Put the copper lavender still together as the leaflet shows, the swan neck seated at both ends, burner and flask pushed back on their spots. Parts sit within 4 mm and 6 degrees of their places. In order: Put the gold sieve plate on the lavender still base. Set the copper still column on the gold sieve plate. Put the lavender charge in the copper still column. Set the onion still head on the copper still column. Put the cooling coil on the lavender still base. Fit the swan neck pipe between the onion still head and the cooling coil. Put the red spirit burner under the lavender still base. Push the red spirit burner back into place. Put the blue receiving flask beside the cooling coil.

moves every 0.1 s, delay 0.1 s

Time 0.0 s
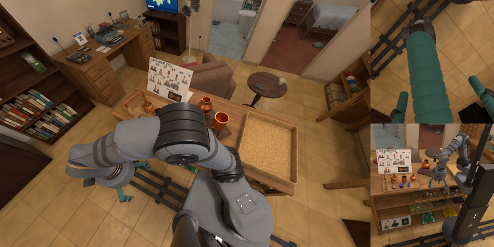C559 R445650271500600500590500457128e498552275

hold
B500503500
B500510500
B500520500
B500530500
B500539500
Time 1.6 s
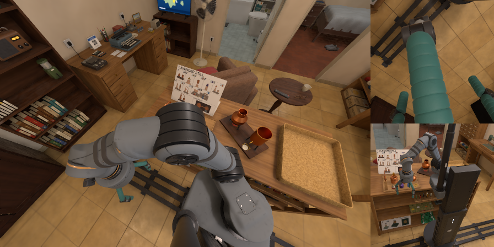C559 R445650271500600500590500457128e501552273

B500552501
B500546500
B500538500
B500529500
B500518500
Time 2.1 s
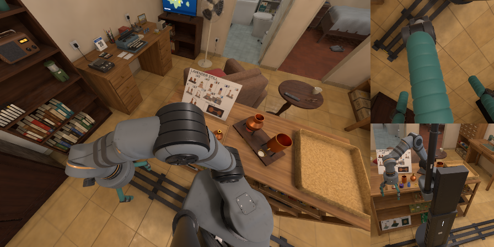C559 R445650271501600500590499457128e500552274

B500508500
hold
hold
hold
hold
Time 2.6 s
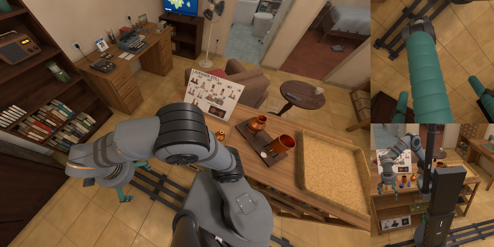C559 R445650271500600500590500457128e498552275

R505500510
R512500521
R522501534
R530503543500500500485
R537505547
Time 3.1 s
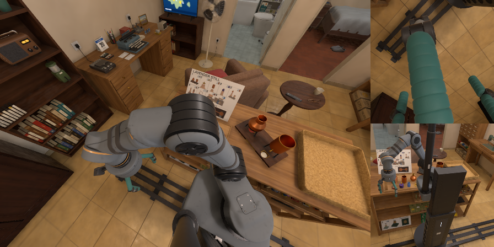C559 R453651284500600500590500457128e505550281

R542506546500500500474
R547508543
R550509541500500499474
R551511538
R552514535501501500479
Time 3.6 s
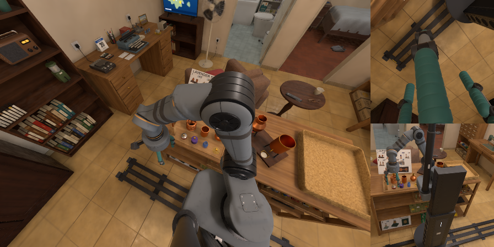C559 R478655306500600499591500458089e523548290

R553516531
R554517529500500499480
R556519527500500499500
R556521524500500499483
R555523520
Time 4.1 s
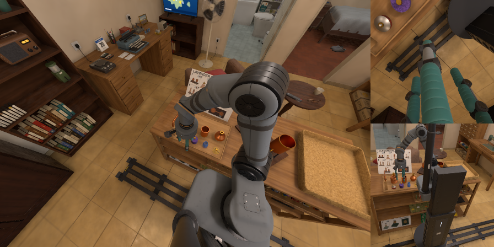C559 R507665321500600499590500457061e538548297

R556526518501500500479
R555530515
R554532512501500500492
R552535509
R549538505e521525525
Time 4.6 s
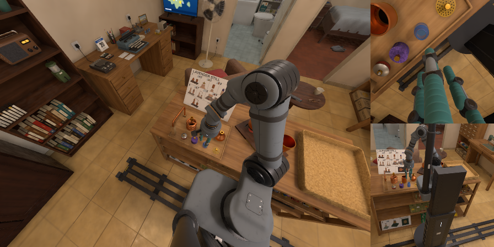C559 R534680328499600500591501457038e548552306

R545541500500501499500e518530527
R539541496
R527533496
R517523496
R509513497
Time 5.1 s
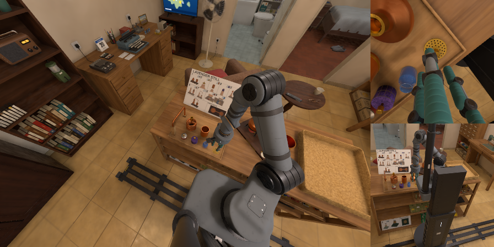C559 R554701327500600499590500457038e557569321

R504507498
R501503499
hold
R500500500
hold
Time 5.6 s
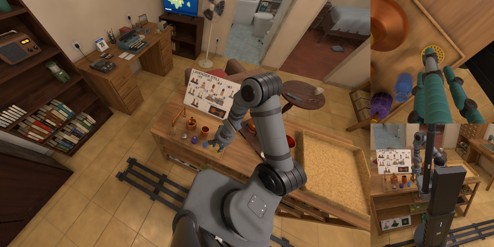C559 R556703326500600500590500457038e558570322

R500501500
R500509498
R500516497500499500500
R500516498
R499512499501500500470
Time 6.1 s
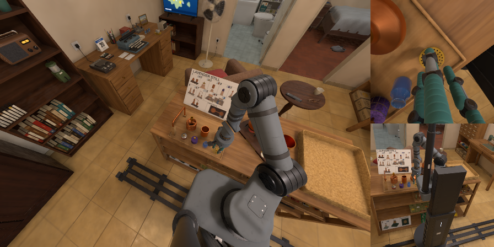C559 R556707326500600500591500457038e557574324

R499507500
R500503500
hold
hold
hold
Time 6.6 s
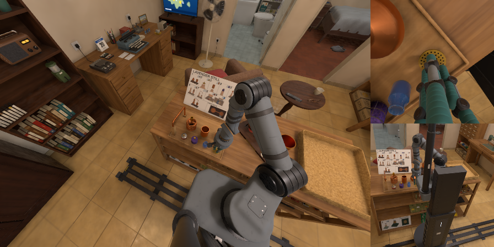C559 R555710326500600500590500457014e555577325

R500500500
hold
hold
R502487501
R505473504
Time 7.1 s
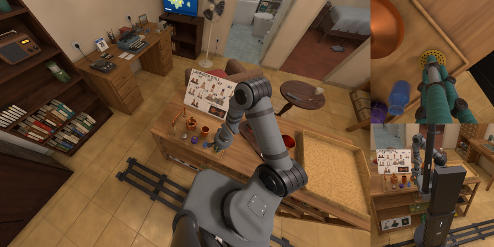C559 R556708326500600501590500457013e556576324

R517462511
R529458518e539465473
R538457525
R544458527
R546461530
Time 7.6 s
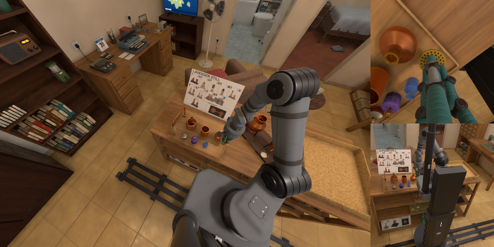C559 R571686336499600500590501457013e575559312

R547464532
R548466532
R550467532
R551471531
R554473532499500499500
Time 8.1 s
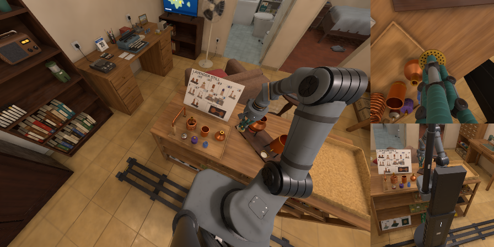C559 R596668352499600500590501457013e589556308

R557478530
R558483528
R555492523
R550499518
R536506512
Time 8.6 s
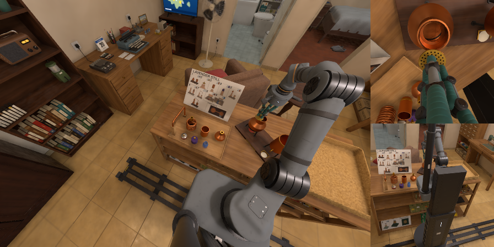C559 R625661365499600499590501457013e603567316

R520509507
R508507503
hold
hold
hold
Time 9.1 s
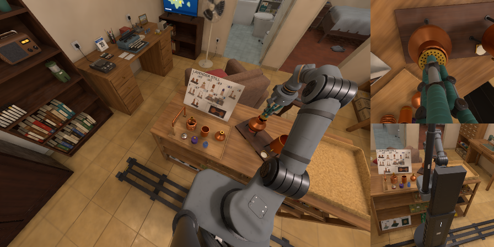C559 R630664367500600500590500457013e606570318

R500501500
R499502499
R498504498
R498504499
R498505499
R499505499
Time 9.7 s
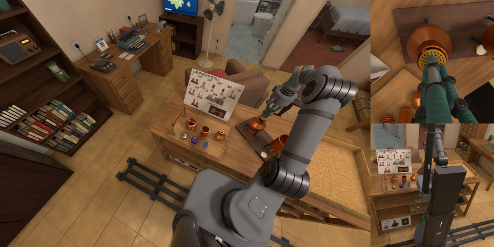C559 R630665366500600500590500457013e606570318

R500505499
R500505500
R500506500
R500506500
R500505500
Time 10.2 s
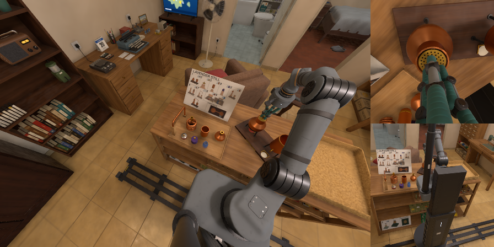C559 R629668366500600499590500457013e606571318

R500505500
R500505500
R500505500
R500505500
R500506499
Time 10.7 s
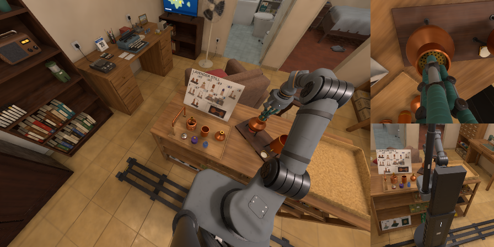C559 R629671366500600499590500457013e607572319

R500506500
R500505500
R500505500
R500505500
R501505500
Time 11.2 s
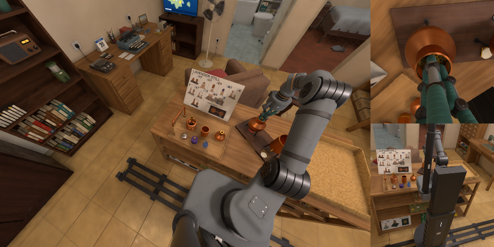C559 R629674366500600499590500457013e607573320

R501500500
hold
hold
hold
hold
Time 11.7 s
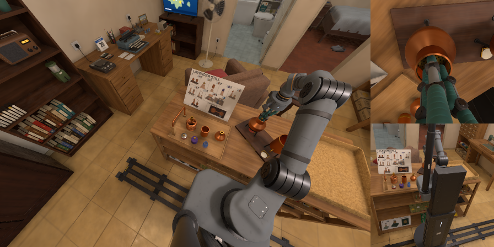C559 R629674366500600500590500457013e607573319

hold
R500500500500500500510
R500500500500500500505
hold
hold
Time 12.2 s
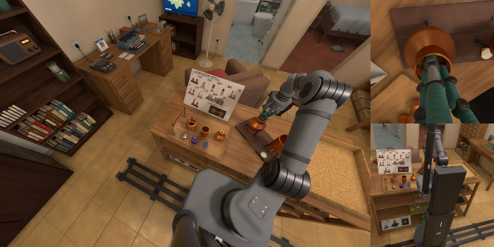C559 R629674366500600500590500457018e607573319

R500494500
R500483500
R495477500
R486479499
R472487498500500500508
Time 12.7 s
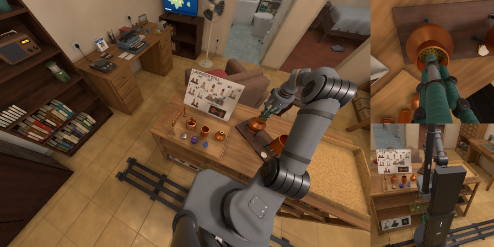C559 R627666366500600500590500457018e604569317

R456497498
R445505498500500500521
R441511497
R441515496500500500521
R441517496
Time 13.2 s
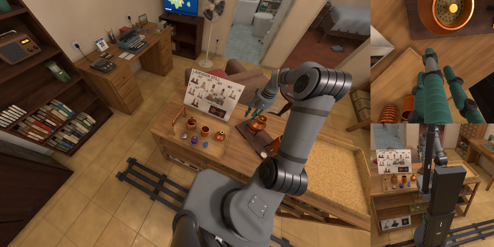C559 R600669365500600500590500457047e589562317

R441517496499500501516
R441518496
R442518495500500500521
R441518495
R441517495500500501513
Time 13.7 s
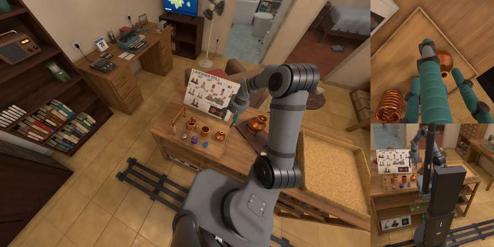C559 R571678362501600500590499457074e575562321

R442517494
R444516494
R449515494
R460513495
R474510497
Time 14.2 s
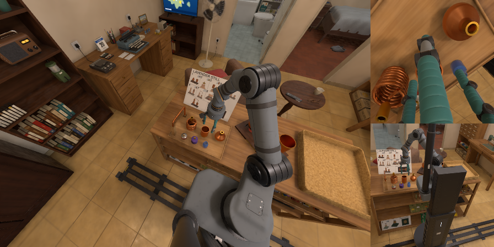C559 R541687359501600500590499457082e552567326

R487507499
hold
hold
hold
hold
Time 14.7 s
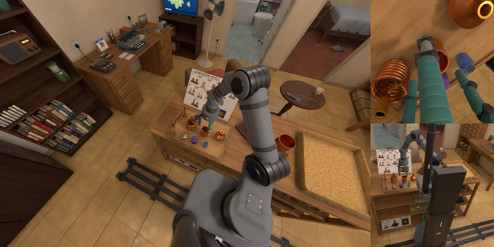C559 R537689359500600500590500457082e550568327

R499509498501499500500
R498518496e497513504
R498523496
R500522499
R500516500
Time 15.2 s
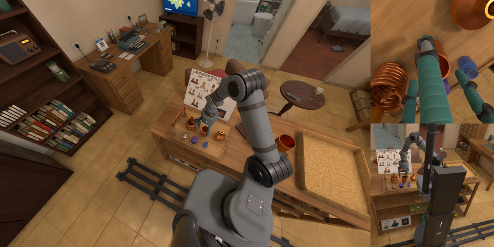C559 R536698358500600500591500458082e548573330

R500509500500500500468
R500504500
R500503500
hold
hold
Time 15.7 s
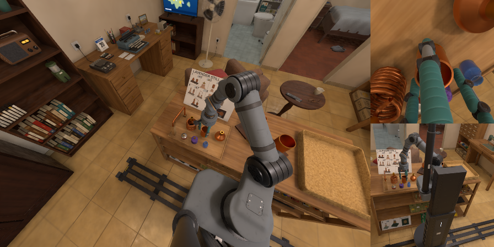C559 R537701358500600500591500458067e548576331

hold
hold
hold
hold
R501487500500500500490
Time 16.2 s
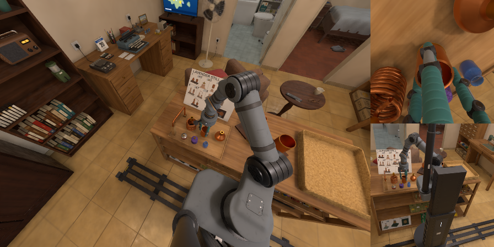C559 R537701358500600500591500458057e548576331

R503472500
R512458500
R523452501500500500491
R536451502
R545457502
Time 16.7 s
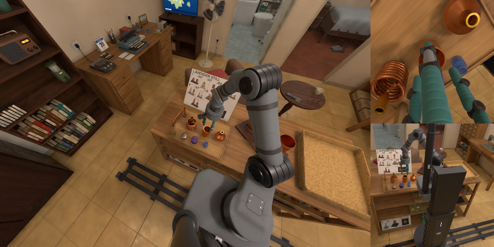C559 R546679359500600501591501458056e558561321

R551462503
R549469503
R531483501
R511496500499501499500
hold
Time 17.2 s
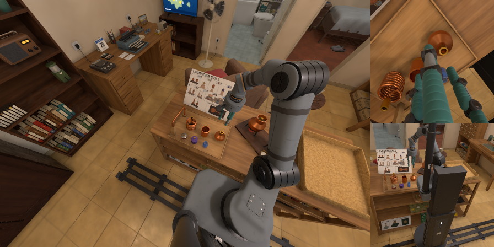C559 R563667359499600501591501458050e569556314

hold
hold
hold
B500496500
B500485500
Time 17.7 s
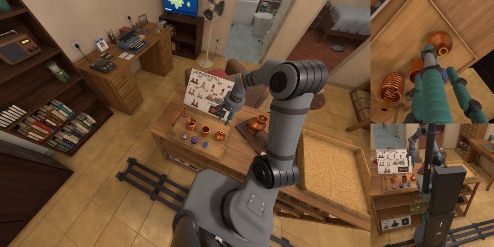C559 R564667359500600500590500457050e570556314

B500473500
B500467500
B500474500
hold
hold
